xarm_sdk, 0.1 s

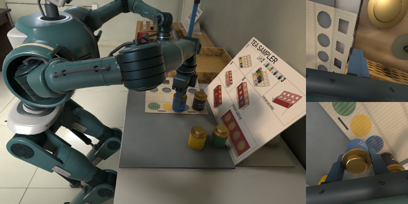R 467 -95 72, -1 -1 -100, 45 89 -1, 50. L 417 190 74, -1 -25 -97, 2 97 -25, 0. Base. Camera 313 -716 519, 7 80 -59, 100 -4 5
right.set_servo_cartesian([466.7, -95.2, 72.2, -179.4, -0.1, 153.3])
right.set_gripper_position(389)
left.set_servo_cartesian([416.9, 189.7, 73.7, -165.6, 0.0, 178.6])
left.set_gripper_position(0)
base.move(0.0, 0.0, 0.0)

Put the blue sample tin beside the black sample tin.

right.set_servo_cartesian([485.1, -67.3, 70.5, -179.7, 0.0, 153.3])
right.set_gripper_position(312)
left.set_servo_cartesian([416.8, 189.8, 73.7, -165.6, 0.1, 178.6])
left.set_gripper_position(3)
